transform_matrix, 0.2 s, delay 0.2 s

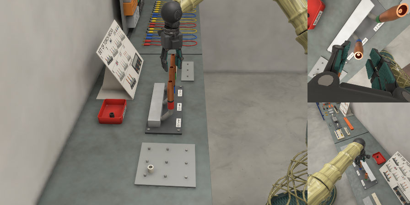R 709 -316 239, 1 0 -100, -96 -26 -1, 50. Base. Camera 825 869 879, -2 -82 -58, -100 6 -5
matrix: 0.263 -0.965 0.011 0.709 -0.965 -0.263 0.001 -0.316 0.002 -0.010 -1.000 0.239; gripper: 0.050
base: 0.000 0.000 0.000

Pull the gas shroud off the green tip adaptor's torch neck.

matrix: 0.263 -0.965 0.005 0.702 -0.965 -0.263 -0.002 -0.357 0.003 -0.004 -1.000 0.303
